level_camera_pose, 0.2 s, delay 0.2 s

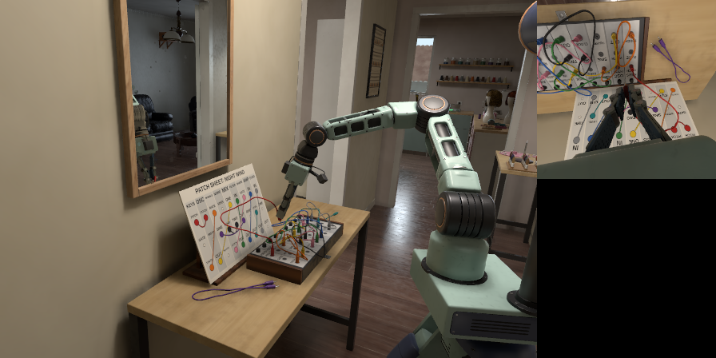R 61 446 1175, -31 95 9, -27 0 -96, 11. Base. Camera 1450, 1 28 96, 100 -3 0
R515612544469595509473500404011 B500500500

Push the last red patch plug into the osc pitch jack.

R516620546459588524448500414000
